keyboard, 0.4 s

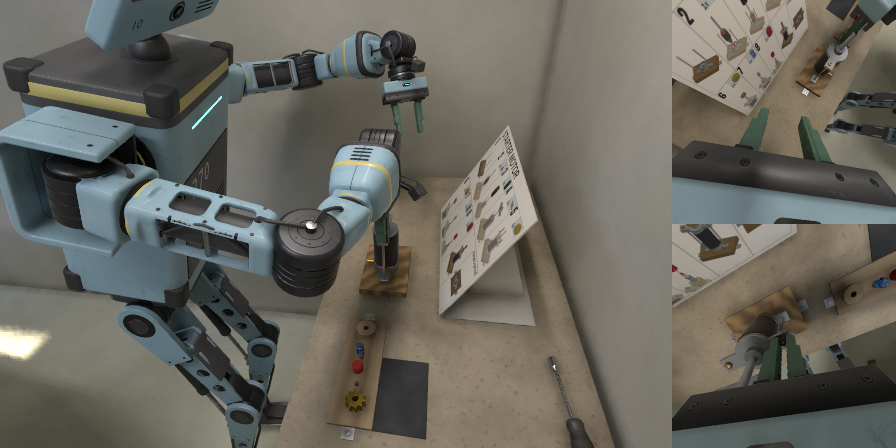R 52 546 733, -1 100 0, -42 0 -91, 9. L 152 425 1014, 8 86 -50, -99 0 -15, 43. Base. Camera 695, -5 57 82, 100 9 0

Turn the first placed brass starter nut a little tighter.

R> e27 x9
